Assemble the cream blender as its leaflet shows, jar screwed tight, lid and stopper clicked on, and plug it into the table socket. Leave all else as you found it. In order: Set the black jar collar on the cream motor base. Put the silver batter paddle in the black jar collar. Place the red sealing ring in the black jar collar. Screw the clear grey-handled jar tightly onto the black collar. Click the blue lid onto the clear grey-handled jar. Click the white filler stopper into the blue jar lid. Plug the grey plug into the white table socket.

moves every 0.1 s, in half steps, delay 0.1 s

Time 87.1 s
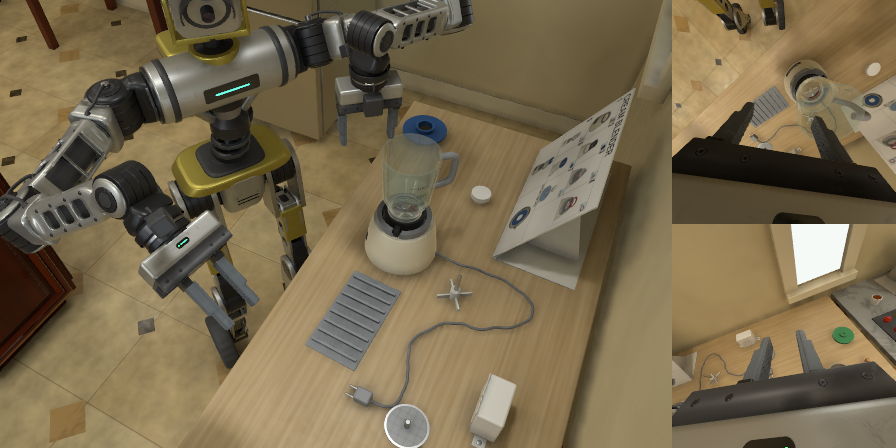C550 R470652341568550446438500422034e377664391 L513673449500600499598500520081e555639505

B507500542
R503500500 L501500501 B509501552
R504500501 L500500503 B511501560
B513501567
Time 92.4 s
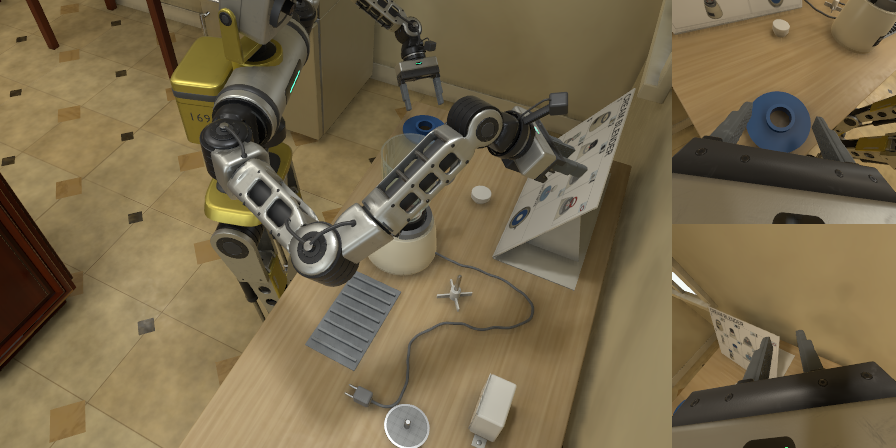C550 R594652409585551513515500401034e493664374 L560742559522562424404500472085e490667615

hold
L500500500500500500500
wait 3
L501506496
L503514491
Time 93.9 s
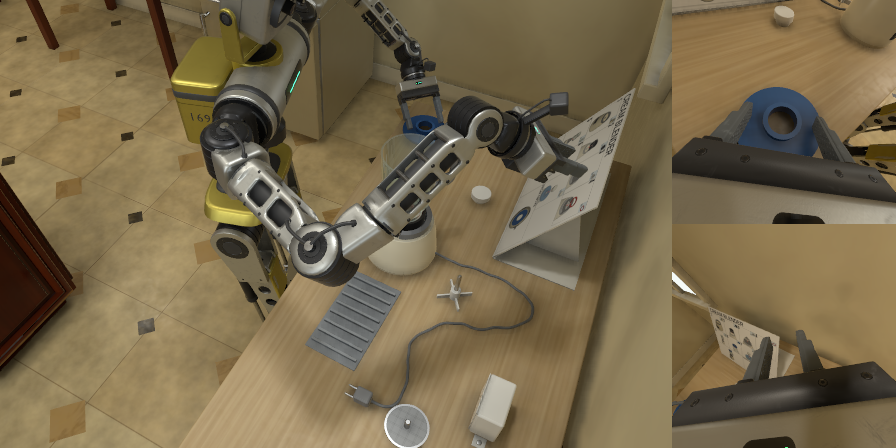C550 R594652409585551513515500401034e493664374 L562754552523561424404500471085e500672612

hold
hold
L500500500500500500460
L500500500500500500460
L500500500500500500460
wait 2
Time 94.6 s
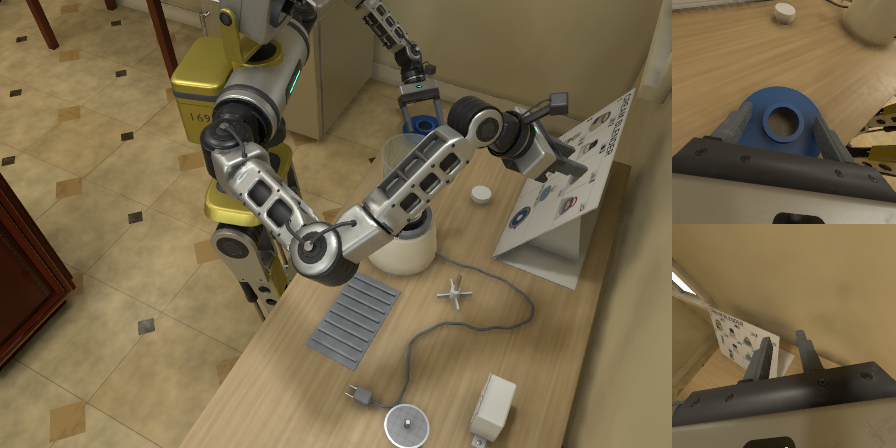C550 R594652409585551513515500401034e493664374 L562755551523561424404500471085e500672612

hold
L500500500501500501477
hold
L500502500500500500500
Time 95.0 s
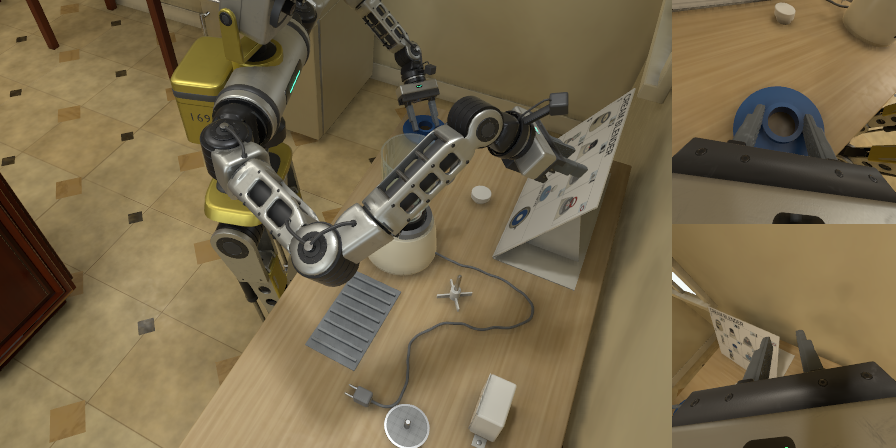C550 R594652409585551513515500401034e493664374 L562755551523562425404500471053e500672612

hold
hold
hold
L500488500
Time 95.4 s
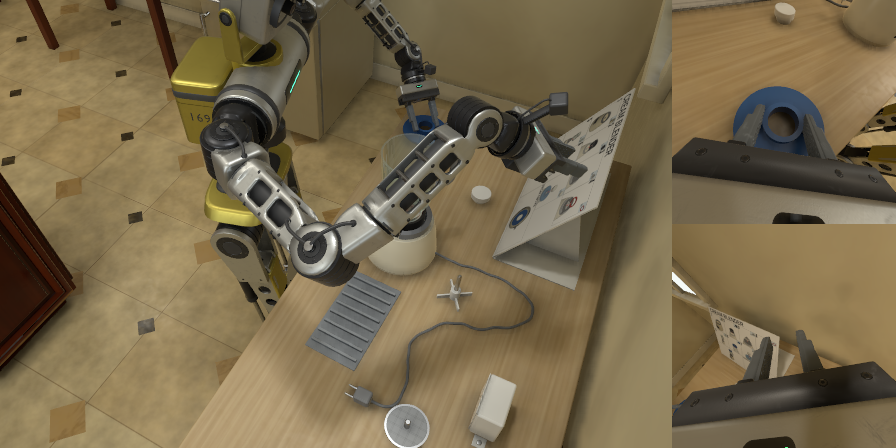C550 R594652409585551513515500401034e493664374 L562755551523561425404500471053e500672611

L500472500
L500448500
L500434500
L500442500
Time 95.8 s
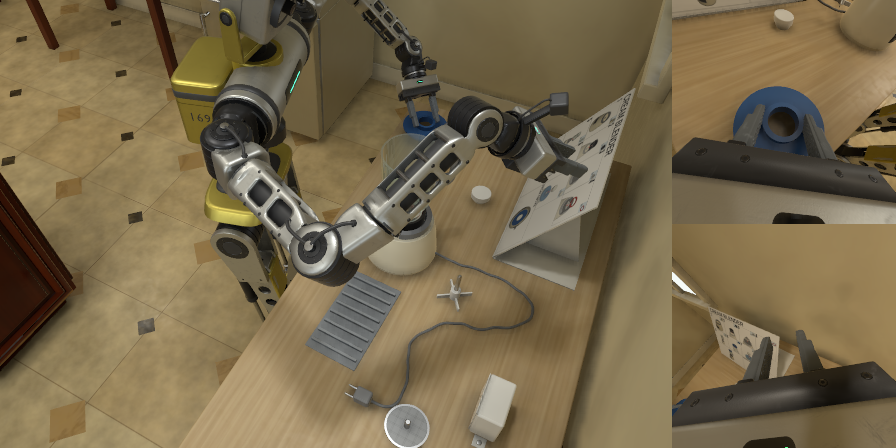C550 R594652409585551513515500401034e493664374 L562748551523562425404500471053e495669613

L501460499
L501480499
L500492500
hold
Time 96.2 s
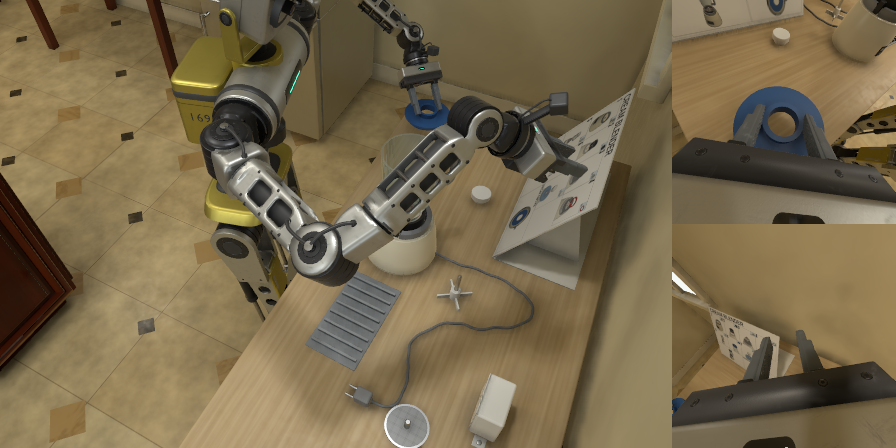C550 R594652409585551513515500401034e493664374 L562740551523562425404500471053e492668614

hold
L507494493
L514484483
L526468467
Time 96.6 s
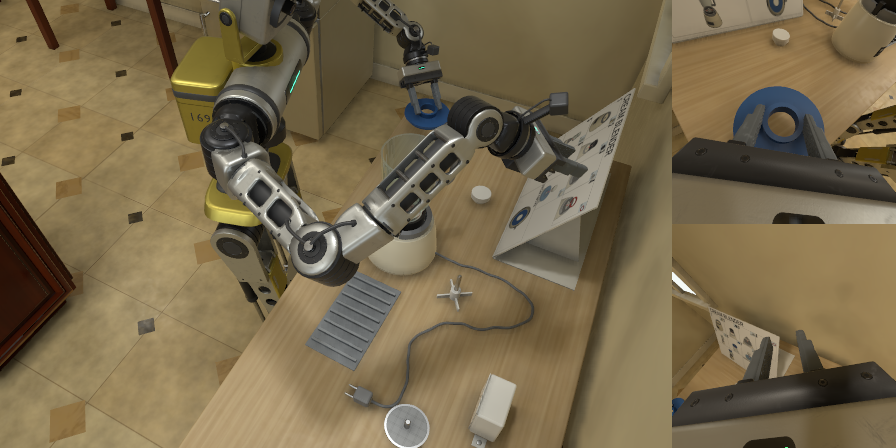C550 R594652409585551513515500401034e493664374 L563739550523562425404500471053e493668614

L535456456
L542442443
L543432434
L540426428
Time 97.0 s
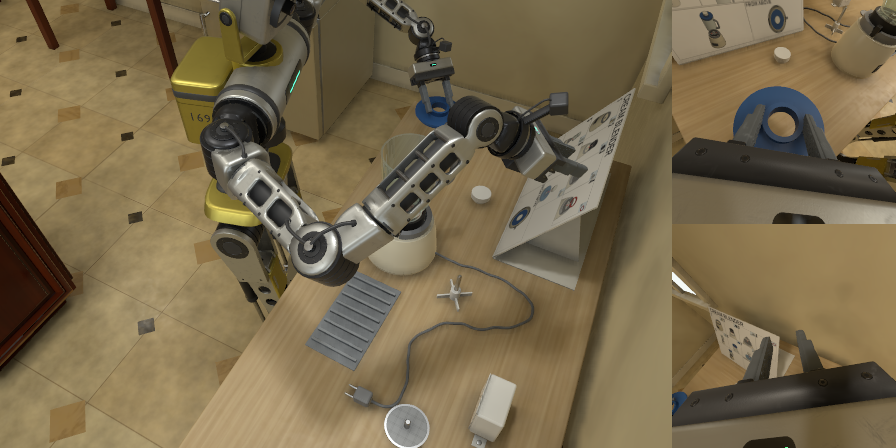C550 R594652409585551513515500401034e493664374 L570729540523562425404500471053e500669612

L533424427e545490484
L523422426e543486483
L516420424e542484482
L505422425e536484479
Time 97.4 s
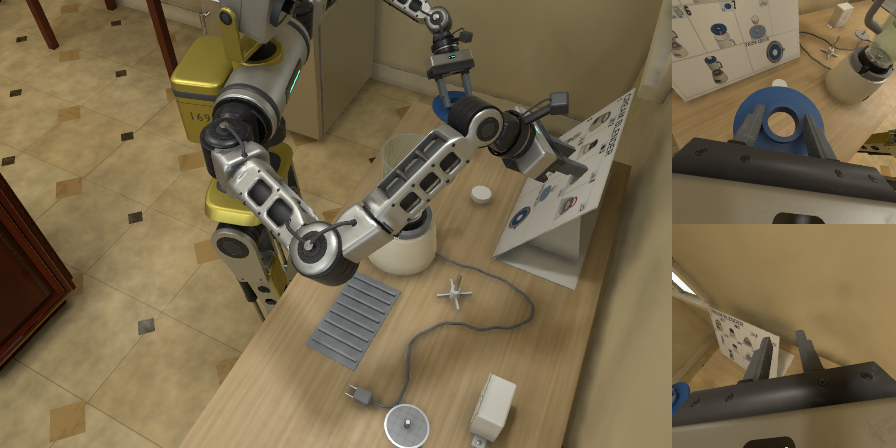C550 R594652409585551513515500401034e493664374 L577713524523562425404500471053e509666608

L496420425e537480478
L486420427e535476478
L476420429e529472481
L467422430e526470481
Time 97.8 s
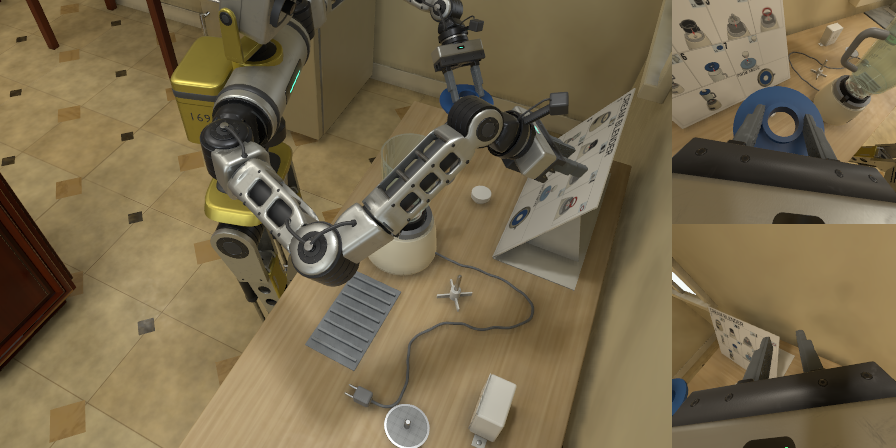C550 R594652409585551513515500401034e493664373 L575696508523562425404500471053e516661603

L460424432e525468479
L451426435e523460475
L447430439
L449438446
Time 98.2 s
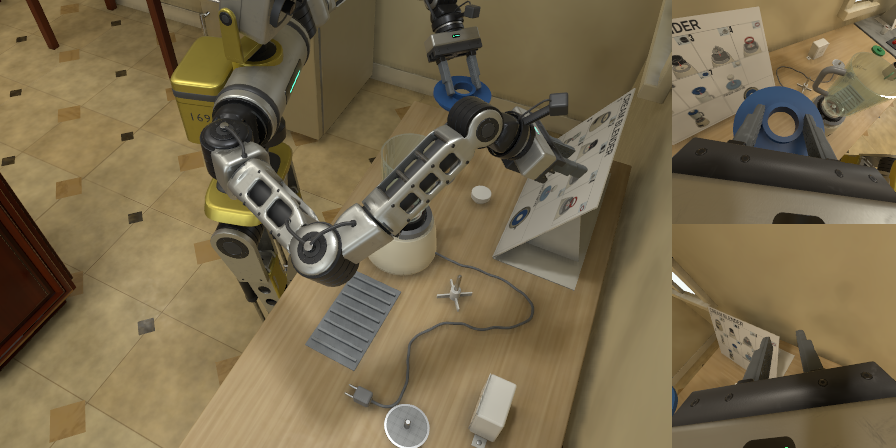C550 R594652409585551513515500401034e493664374 L566680494523562425404500471053e521653598

L453448456
L465464470
L477478481
L488488489
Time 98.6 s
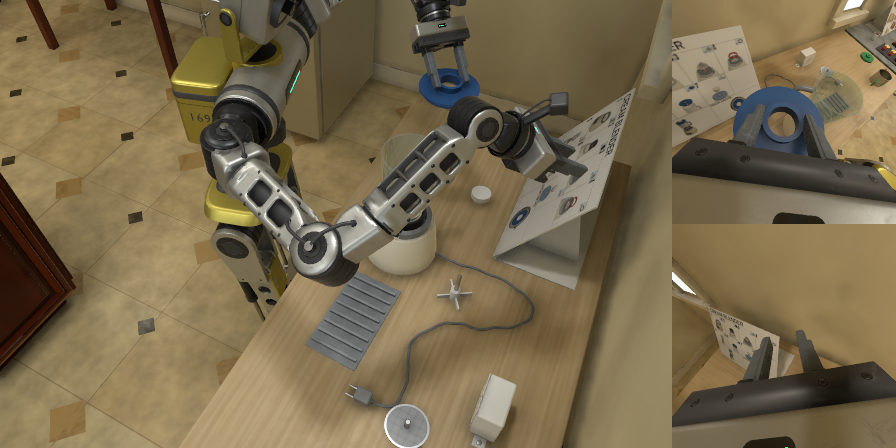C550 R594652409585551513515500401034e493664374 L557670486523562425404500471053e523648595

L497496497
hold
hold
hold
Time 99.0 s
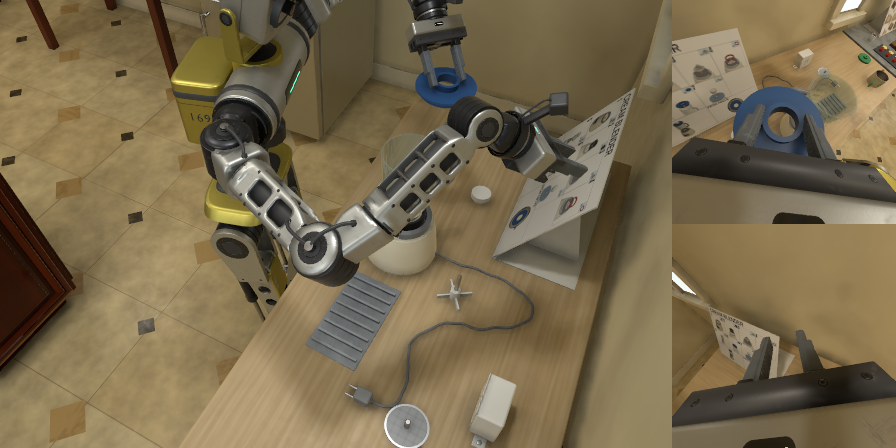C550 R594652409585551513515500401034e493664374 L556669485523561424404500471053e523648595

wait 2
L495500490
L488500478
L477500457
L470500442
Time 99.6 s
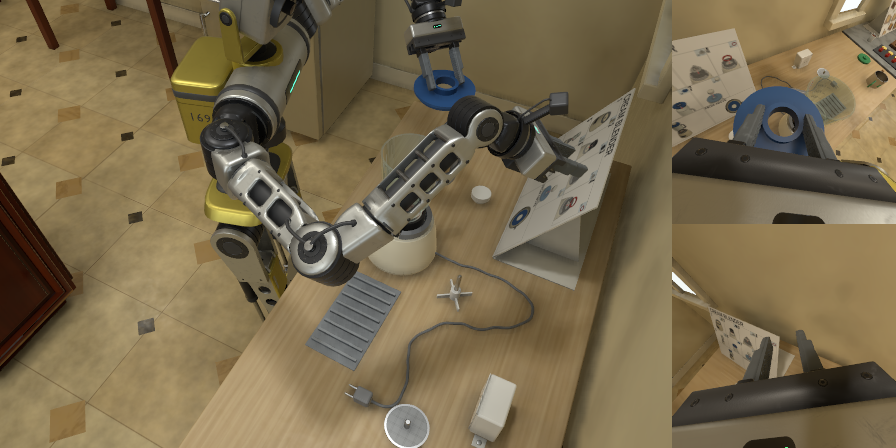C550 R594652409585551513515500401034e493664374 L554669480523561425404500471053e526646592

L464502433
L462502432e528462444
L464504433e525462441
L465504437e522466441
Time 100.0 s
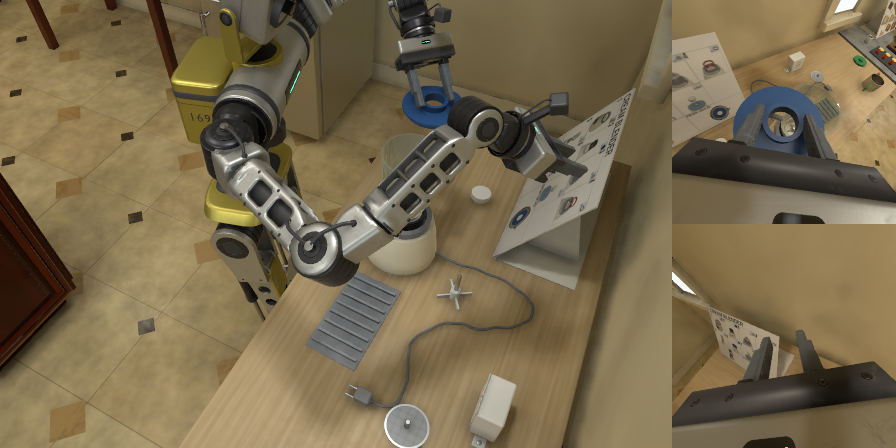C550 R594652409585551513515500401034e493664374 L546670466523562425404500471053e532638580

L467506439e521472440
L470508444e519478441
L473512450e517484444
L476514455e514488450
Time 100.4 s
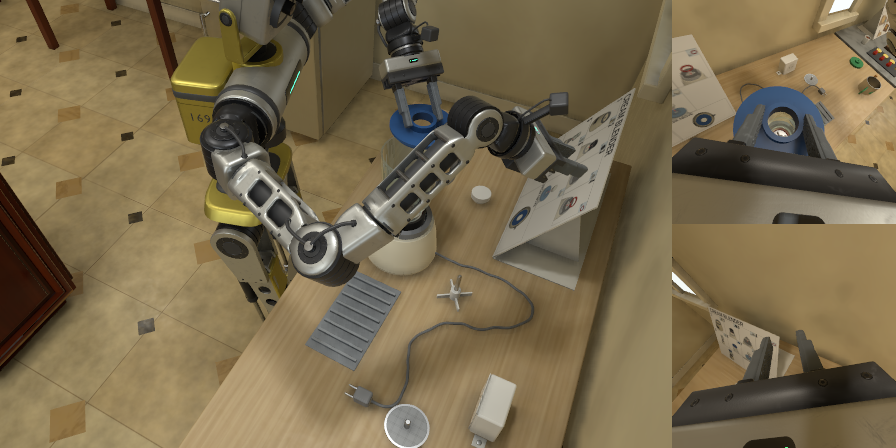C550 R594652409585551513515500401034e493664374 L539672454523562425404500471053e536633567

L480520465
L485524475
L493526488
L497526494
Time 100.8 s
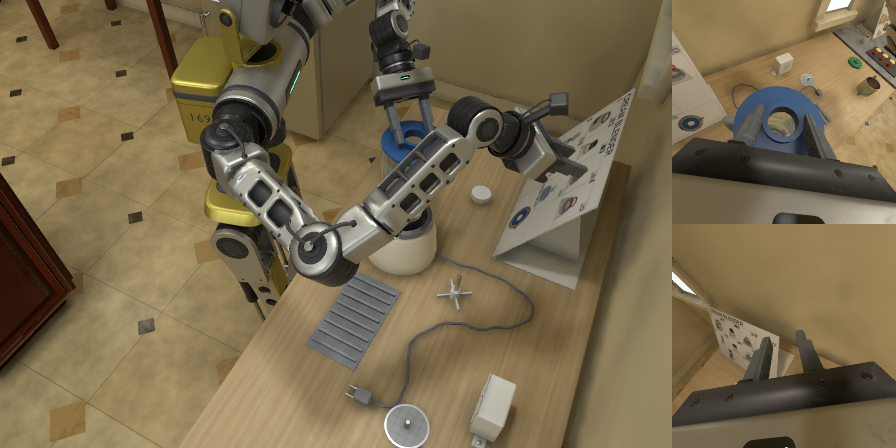C550 R594652409585551513515500401034e493664374 L536676448523561425404500471053e538633560

L499524499
L500522500
L500516500
L500512500
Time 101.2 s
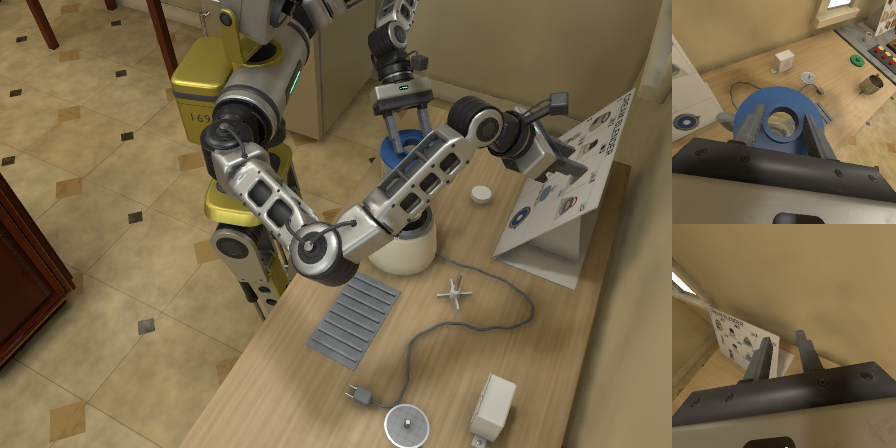C550 R594652409585551513515500401034e493664374 L536681448523561424404500471053e540636559

hold
hold
hold
L500510500
L500516500
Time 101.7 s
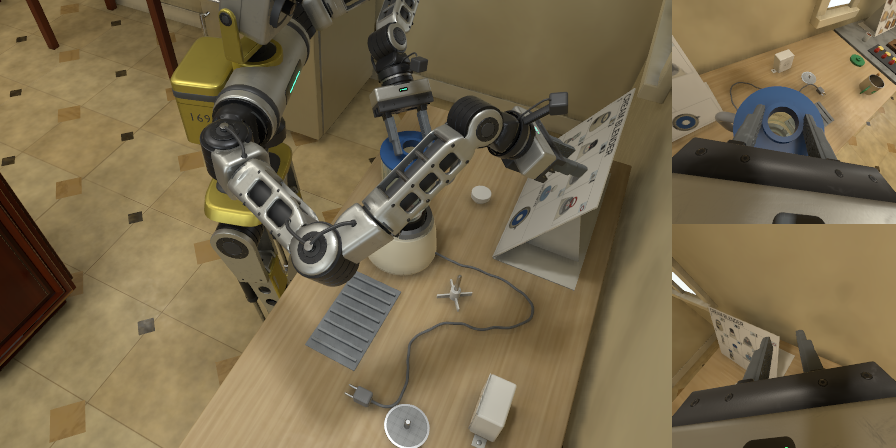C550 R594652409585551513515500401034e493664374 L536681448523561424404500471053e540636559

L500522500
L500528500e504506496
L500526500
hold
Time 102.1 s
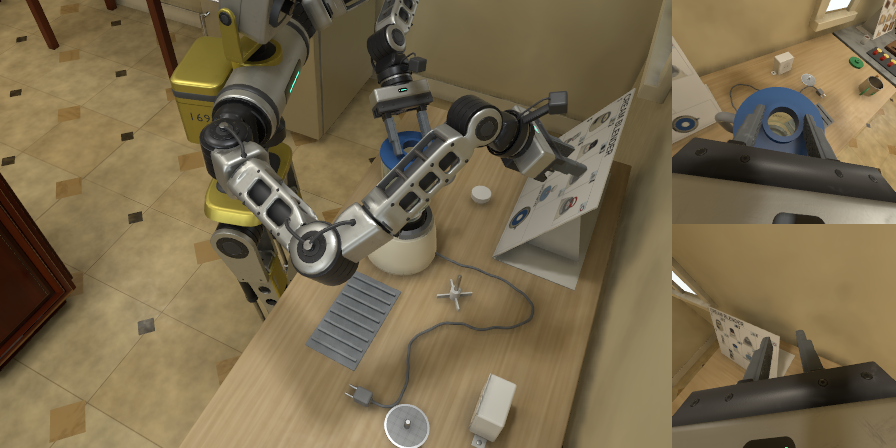C550 R593652409585550513515500401034e493664374 L536681448524559423404501471053e540637559

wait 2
L500522500
L500518500
L500512500
L500504500
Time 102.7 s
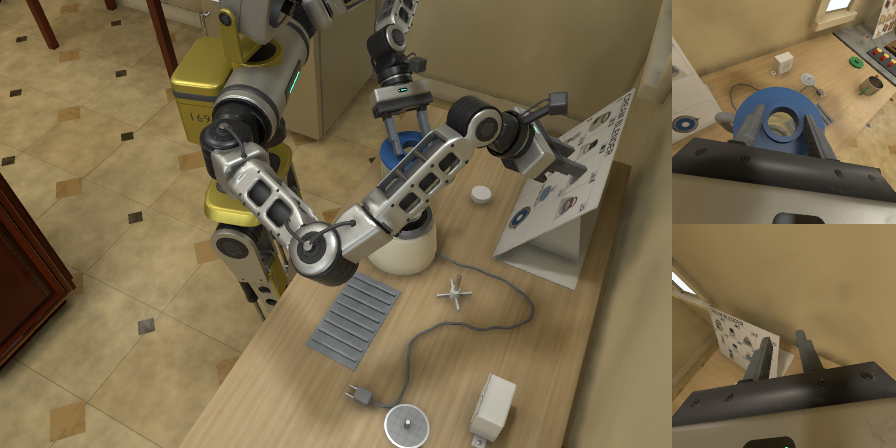C550 R594652409585551513515500401034e493664374 L536681448523560423404501471053e540637559

L500500500
L500496500503500503500
hold
hold
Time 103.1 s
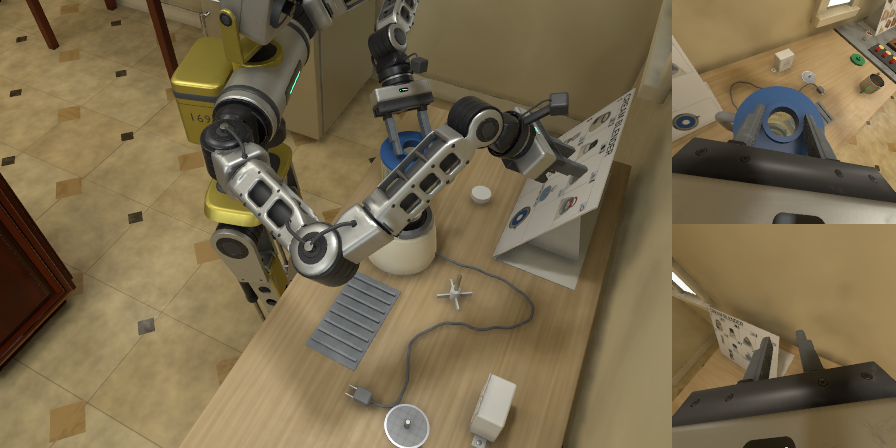C550 R594652409585551513515500401034e493664374 L536681448523562425404500471053e540636559

hold
L500498500500500500522
L500500500
hold
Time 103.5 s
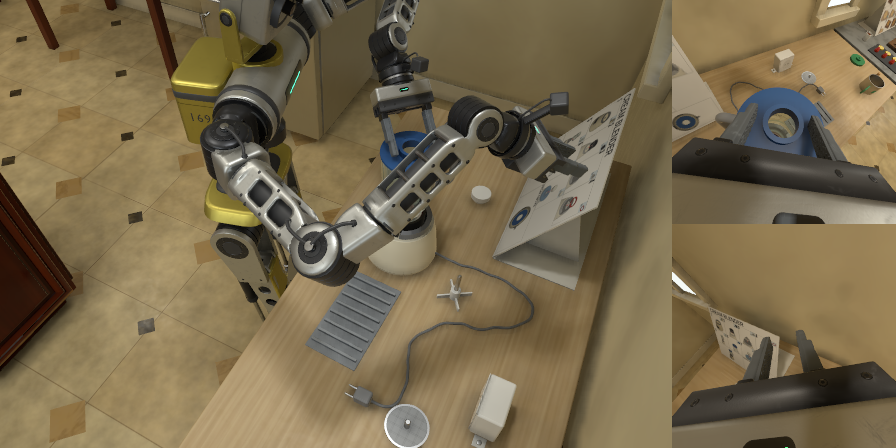C550 R594652409585551513515500401034e493664374 L536681448523561424404500471075e540636559

hold
hold
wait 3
L500492503
L499482507
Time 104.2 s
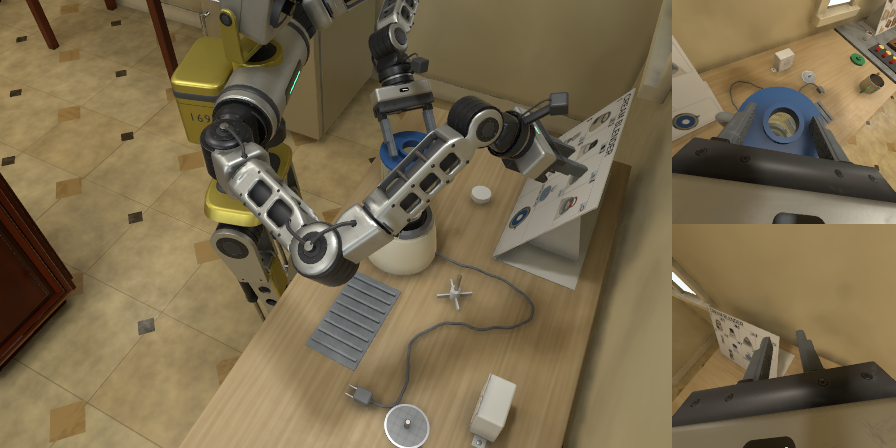C550 R594652409585551513515500401034e493664374 L536681448523562425404500471075e539635559

L502470516
L508464524
L525466537e480492547
L544472550e479504557
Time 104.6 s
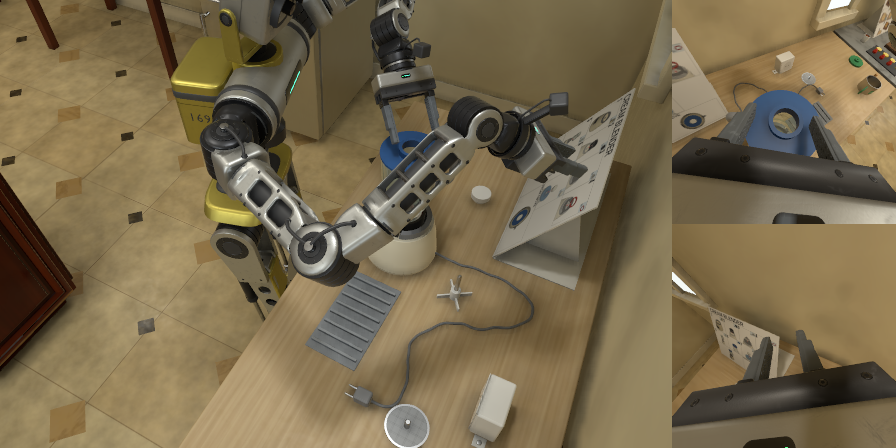C550 R594652409585551513515500401034e493664374 L538674453523562425404500471075e536633566

L566486559e482524566
L579500565500500500504e484540567
L584514568
L586520567
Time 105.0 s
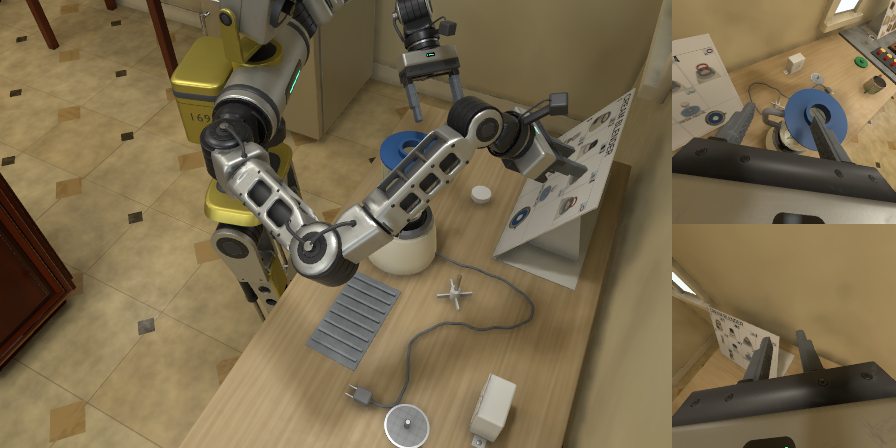C550 R594652409585551513515500401034e493664374 L554673467522561424404500471079e533641580

L584530565
L580540564
L574554558
L568566553
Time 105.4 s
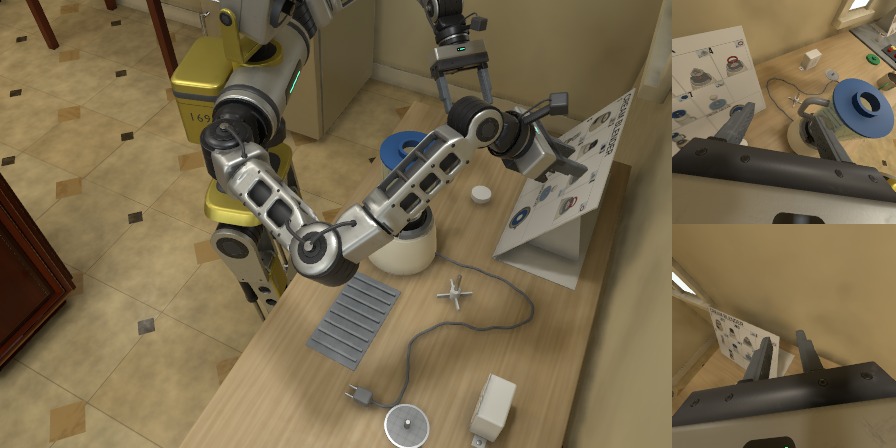C550 R594652409585551513515500401034e493664374 L571681480522562424404500471079e531651588

L561578546
L551588539500500500504e498542511
L541596533e499540507
L533602529e503540500
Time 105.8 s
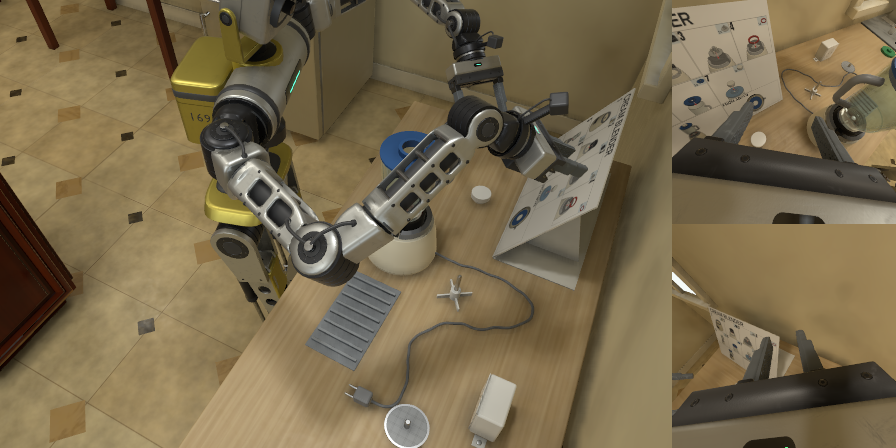C550 R594652409585551513515500401034e493664374 L583700489522562424404499472083e530661590

L526606522501500499497
L520608516
L514610511
L512608508
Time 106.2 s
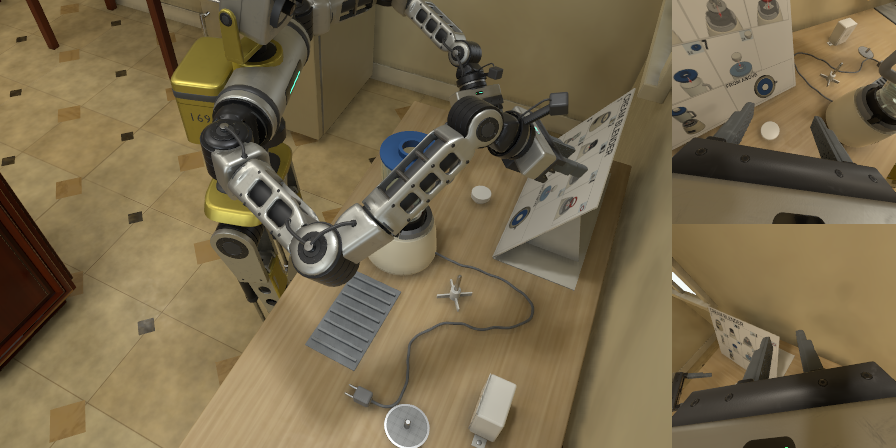C550 R594652409585551513515500401034e493664374 L587723492522562425404500472080e532672589

L506598505
L503582503
L503558503
L501538501
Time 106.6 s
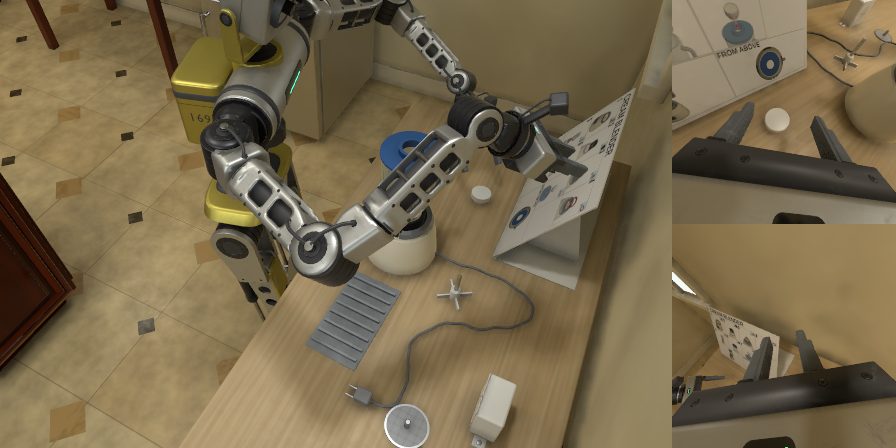C550 R594652409585551513515500401034e493664374 L588741493522562425404500472080e532681586

L501518501
hold
hold
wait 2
L500506497
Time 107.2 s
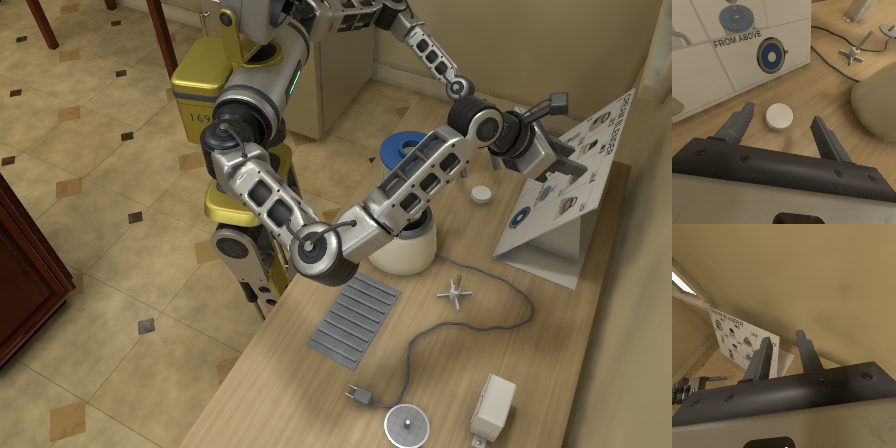C550 R594652409585551513515500401034e493664374 L588743493522562425404500472080e532683585

L501516493499498501500
L505528486
L508536483
L509538481
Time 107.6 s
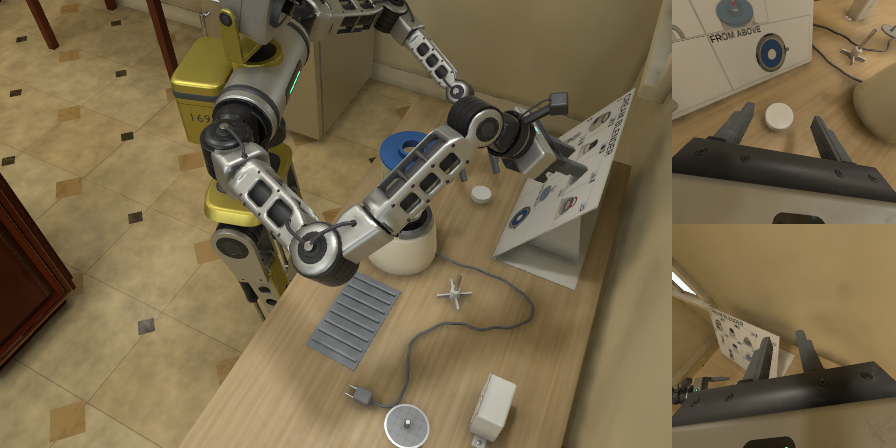C550 R594652409585551513515500401034e493664374 L589747491522562424404499471080e533687582

L508536483
L507532484
L504526487
L503518491
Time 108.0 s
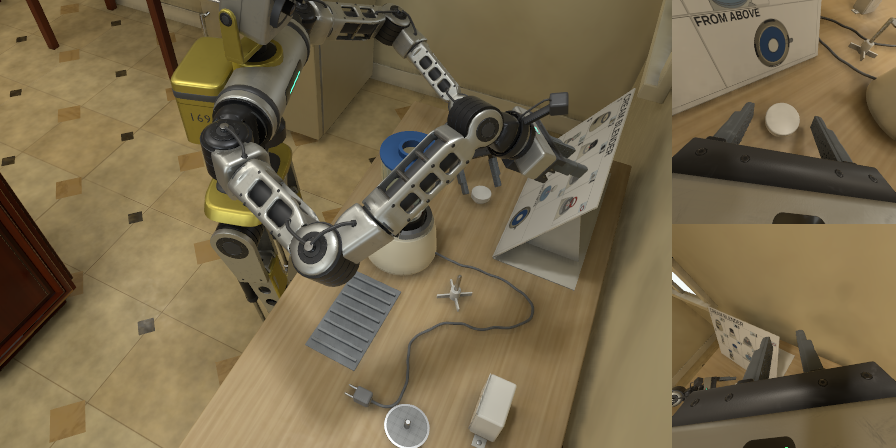C550 R594652409585551513515500401034e493664374 L591755488522562424404499471080e534692577

L503510494
hold
L500502500
L499502501500500500460
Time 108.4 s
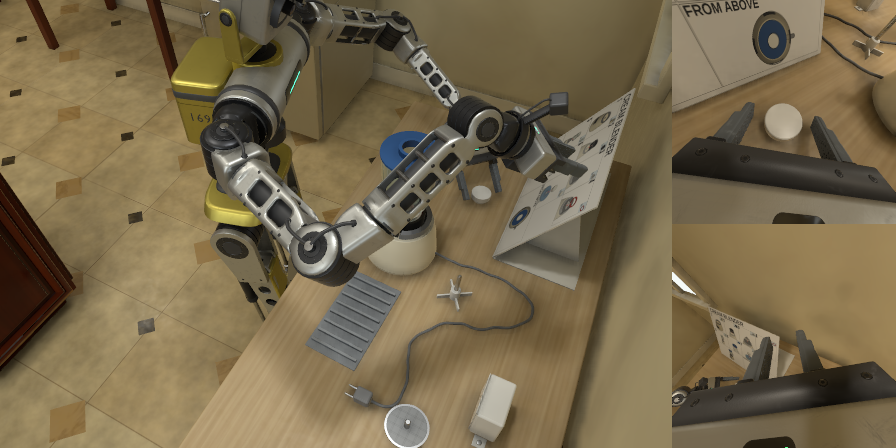C550 R594652409585551513515500401034e493664374 L591757487523562424404499471080e534693576

L500500500500500500460
L500498500500500500468
hold
L500500500
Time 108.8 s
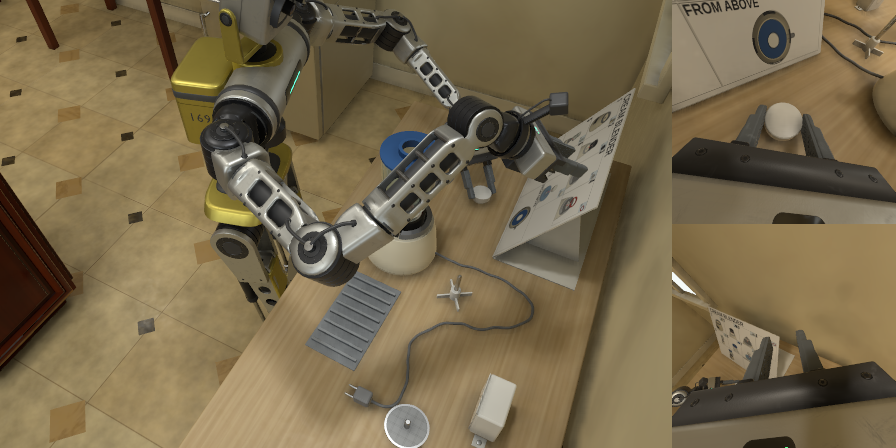C550 R594652409585551513515500401034e493664374 L591757487523562425404499471048e534693576

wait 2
L500486500
L500470500
L500450500
L500436500e508450515
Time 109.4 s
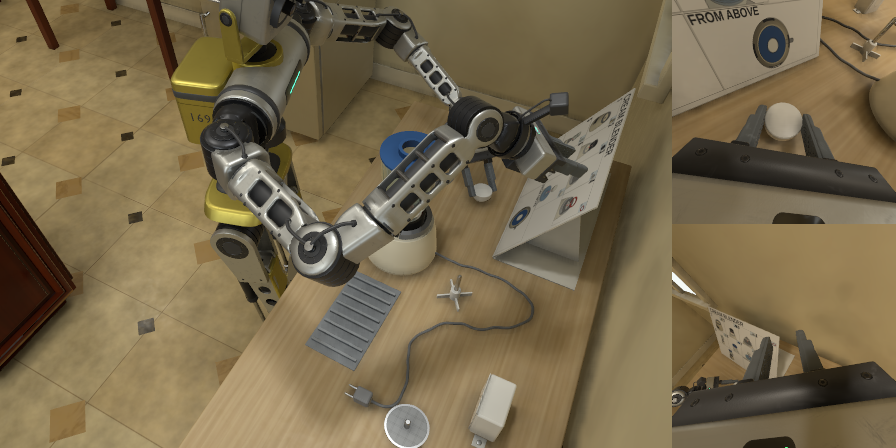C550 R594652409585551513515500401034e493664374 L591752487523562425404499471048e535689578

L500444500
L500460500
L499482501
hold
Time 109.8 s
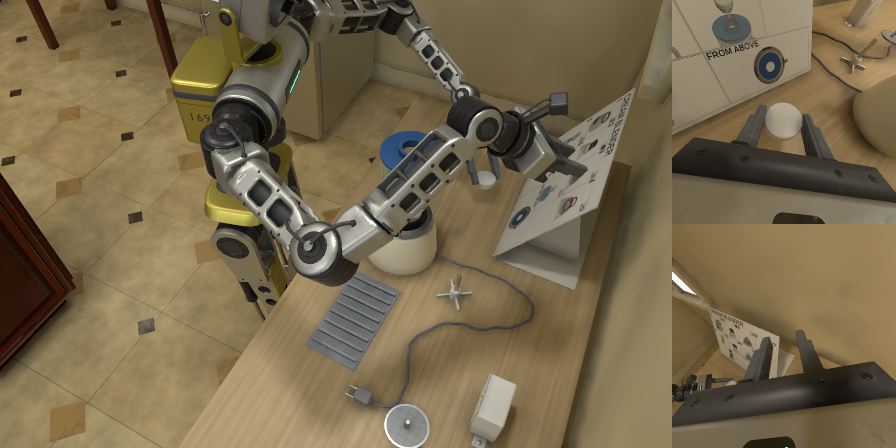C550 R594652409585551513515500401034e493664373 L591742487523562425404499471048e536682580

hold
hold
L499488499
L497474497499502499500
L493452496497504500500
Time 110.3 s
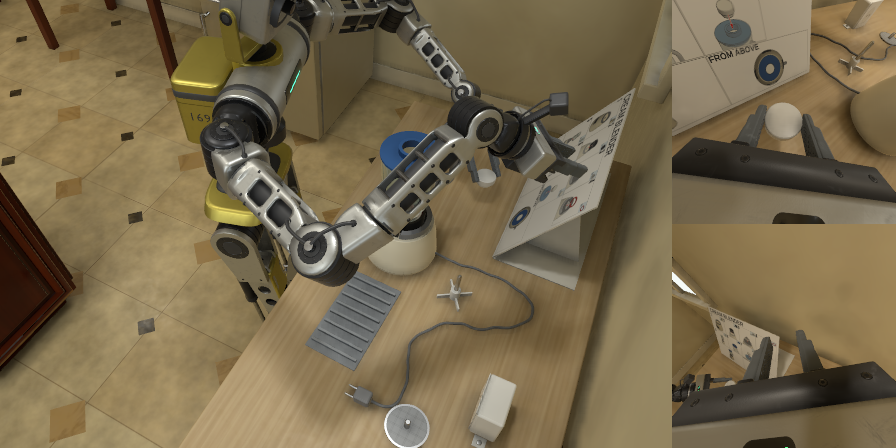C550 R594652409585551513515500401034e493664373 L591740487523561424404499471048e536680581

L490434493496506502500
L487414493494508500500
L483404492494508500500
L478398488496508502500
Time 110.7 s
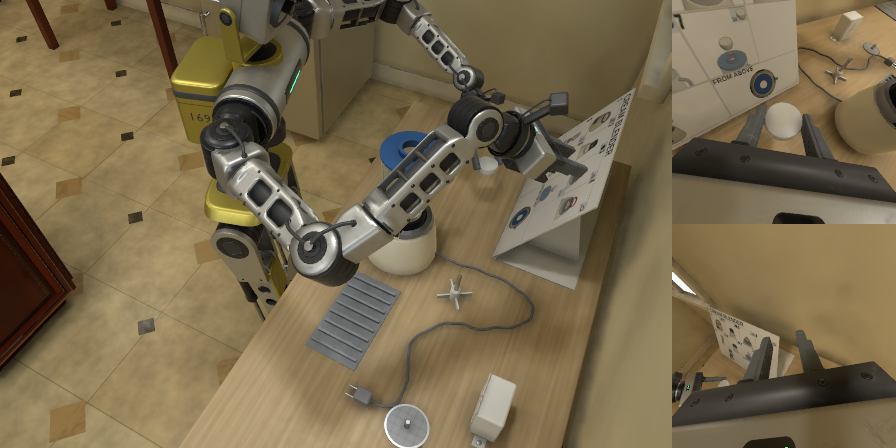C550 R594652409585551513515500401034e493664373 L588725486519559421403499475048e534674584

L477396487496510502500
L473396485493510502500
L468398484493510502500
L463402481494510500500e496460504
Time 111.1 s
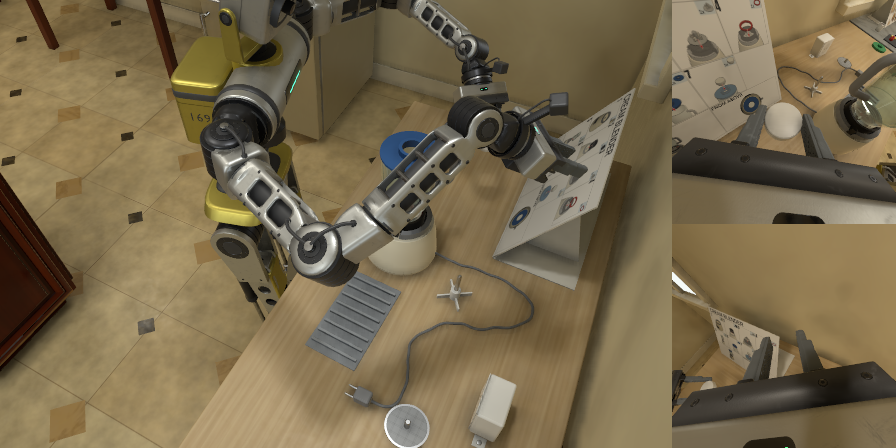C550 R594652409585551513515500401034e493664374 L583703483513556418402497482048e533666586

L460404479494508500500e496460504
L452410475494508503500e497462500
L444414472494510503500
L437422468494510503500
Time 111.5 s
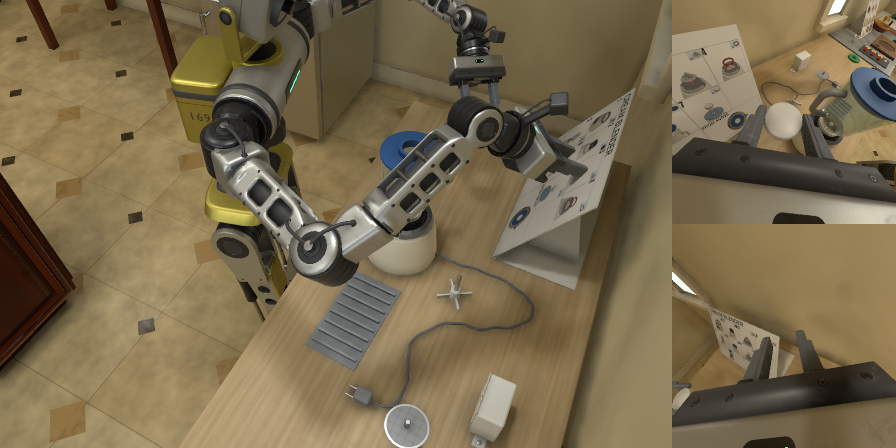C550 R594652409585551513515500401034e493664374 L573683478507553415401495488048e533658587

L431430465494508500500
L435444467494508500500
L442456471496508502500
L460470479
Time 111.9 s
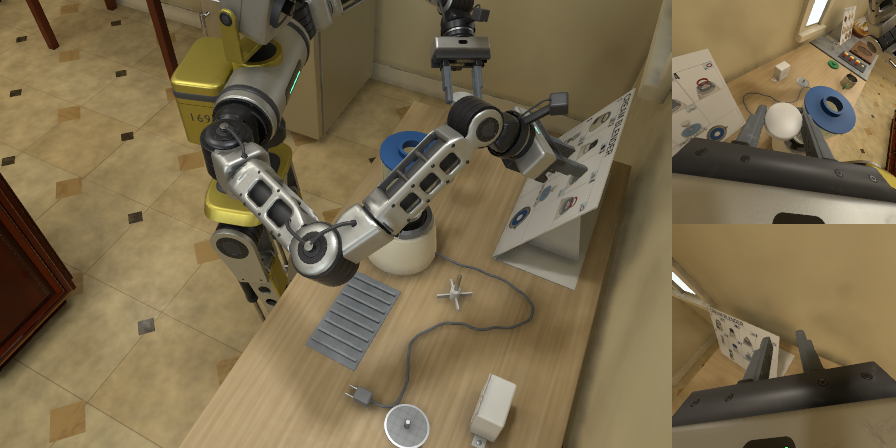C550 R594652409585551513515500401034e493664374 L559669471502550413400494494048e533652585

L474480487499502501500
L487490493
hold
hold
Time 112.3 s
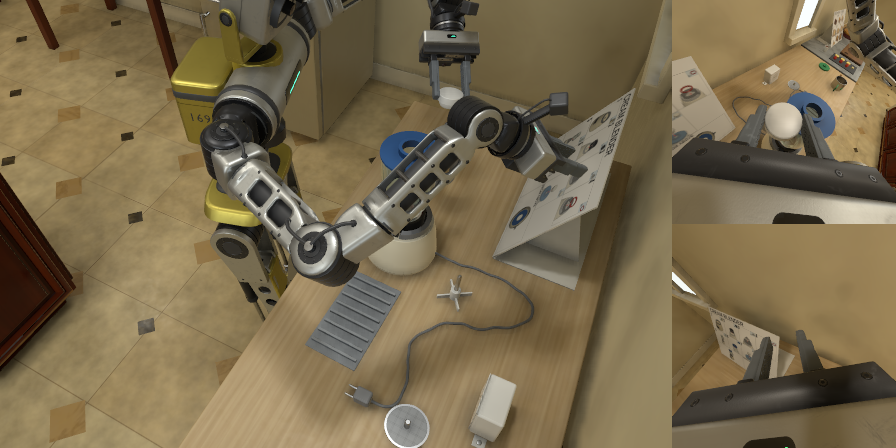C550 R594652409585551513515500401034e493664374 L554665469500549413400493496048e533651584

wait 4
L491500492
L481500482
L466502466
L458504455
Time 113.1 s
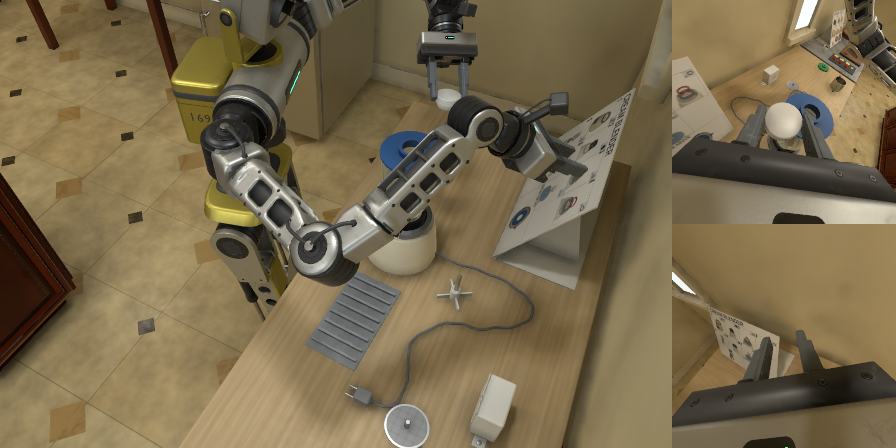C550 R594652409585551513515500401034e493664374 L552665466500549413400493496048e534649582

L453506448e512462464
L450508448e509458462
L453512453e507462460
L462516459e506466464
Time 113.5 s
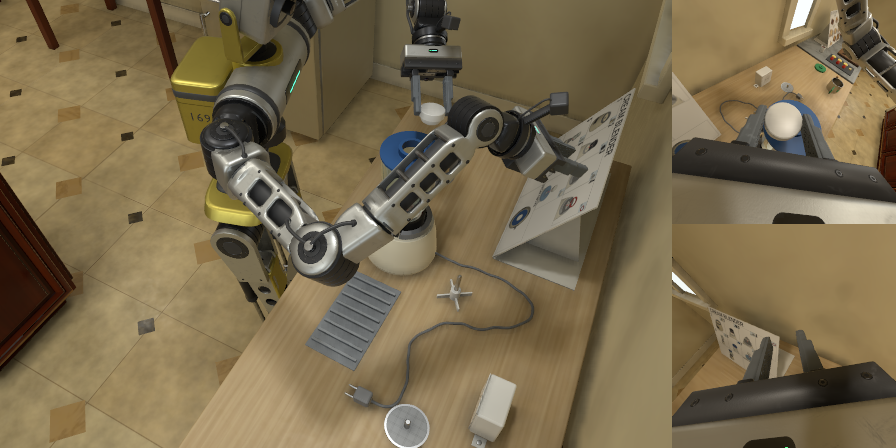C550 R594652409585551513515500401034e493664374 L542667455500549413400493496048e536641574

L471522470e503472470
L479528478499500501500e503482476
L488528489e502492486
L496526496e503496491
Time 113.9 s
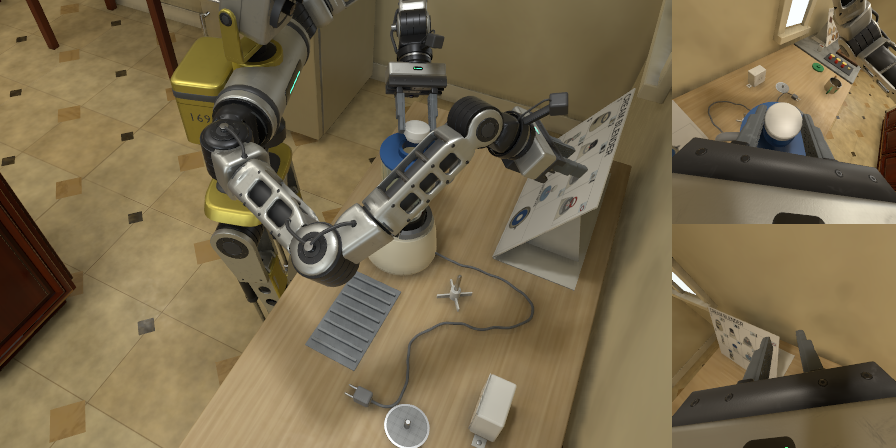C550 R594652409585551513515500401034e493664374 L536672449500548412400492496048e537637569

L499526499e503500494
L500524500e503502497
L501518501e501502499
L500510500e501500499
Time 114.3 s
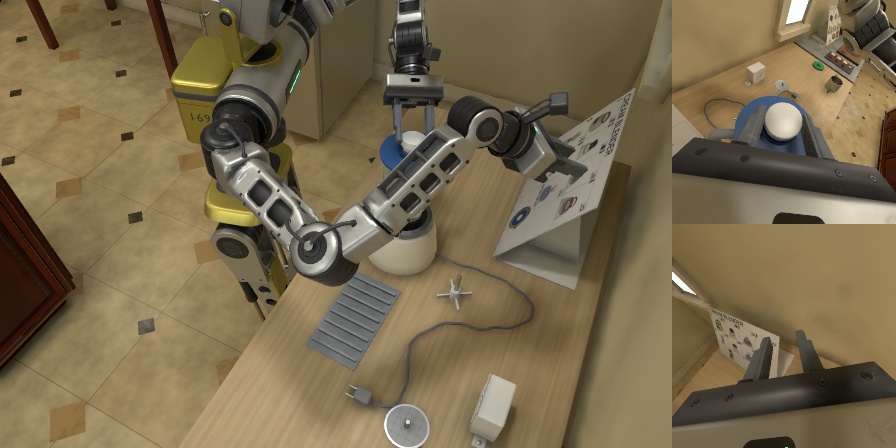C550 R594652409585551513515500401034e493664374 L536677449500548412400492496048e537637568

Le501500499
L501508501
hold
hold
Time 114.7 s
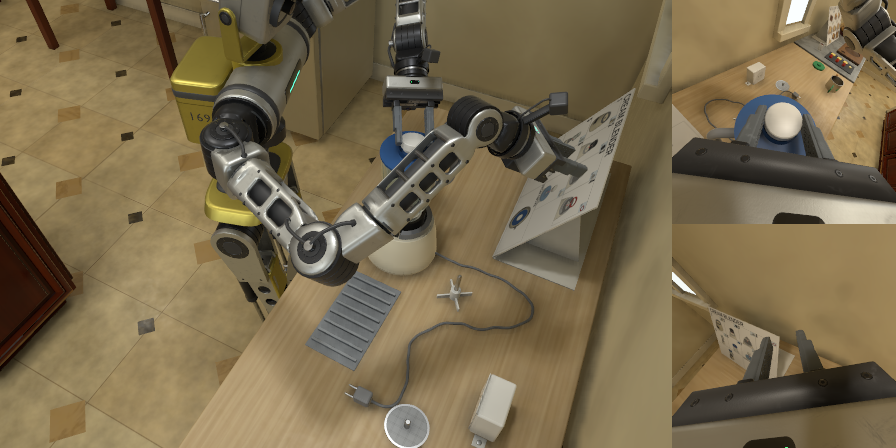C550 R594652409585551513515500401034e493664373 L536677449500548412400493496048e537637568

L501510501
L501514501
L501516501
L501518501
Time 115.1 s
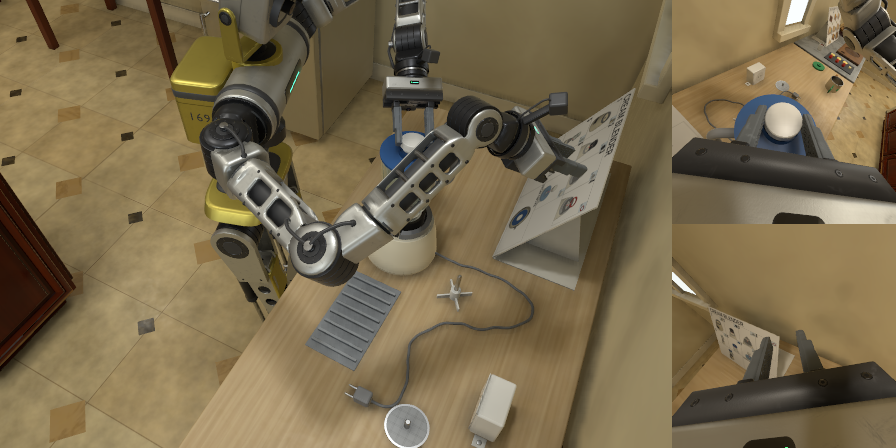C550 R594652409585551513515500401034e493664373 L536678449500547412400493497048e537637568

hold
L501518501
hold
hold
